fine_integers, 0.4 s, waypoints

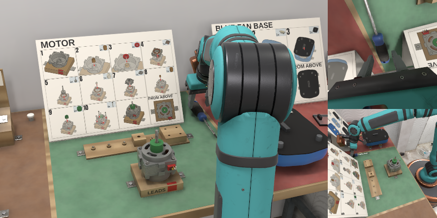R 751 -379 47, 34 -8 -94, 21 98 0, 49. Camera -180 280 655, 76 -43 -49, -48 -88 2
75129,-37909,4664,2984,27686,-571,4925

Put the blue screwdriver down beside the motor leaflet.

71216,-35883,13285,5915,27096,-1153,6973
